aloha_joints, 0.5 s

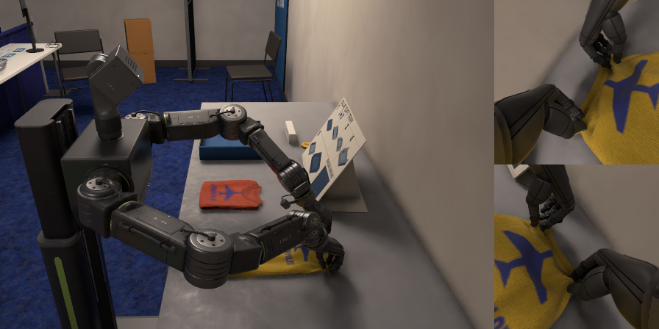R joints 85 39 -97 84 69 -46 29, 632 -142 15, 1 0 -100, 91 42 1, 2, tips 13 32 104, 18 47 106, 3 45 105, -11 40 102, -23 42 92. L joints 94 14 -112 73 72 -42 48, 633 -13 16, 0 0 -100, -91 43 0, 1, tips 12 -29 105, 18 -41 105, 4 -43 106, -11 -39 102, -23 -40 92. Torso joints 610. Base. Camera 384 -1058 808, 3 89 -46, 100 -3 1
[1.639, 0.243, -1.946, 1.281, 1.252, -0.739, 0.841, 0.01, 0.012, -0.029, 0.105, 0.018, -0.041, 0.105, 0.004, -0.043, 0.106, -0.011, -0.039, 0.102, -0.023, -0.040, 0.092, 1.481, 0.673, -1.686, 1.462, 1.210, -0.797, 0.509, 0.02, 0.013, 0.032, 0.104, 0.018, 0.047, 0.106, 0.003, 0.045, 0.105, -0.011, 0.040, 0.102, -0.023, 0.042, 0.092, 0.610, 0.000, 0.000, 0.000]

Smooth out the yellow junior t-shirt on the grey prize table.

[1.695, 0.279, -1.924, 1.361, 1.247, -0.790, 0.876, 0.00, 0.018, -0.068, 0.082, 0.014, -0.018, 0.092, 0.004, -0.029, 0.099, -0.011, -0.038, 0.102, -0.023, -0.040, 0.092, 1.530, 0.706, -1.662, 1.519, 1.243, -0.865, 0.505, 0.00, 0.018, 0.069, 0.081, 0.016, 0.025, 0.095, 0.004, 0.035, 0.099, -0.011, 0.039, 0.102, -0.023, 0.041, 0.092, 0.610, 0.000, 0.000, 0.000]
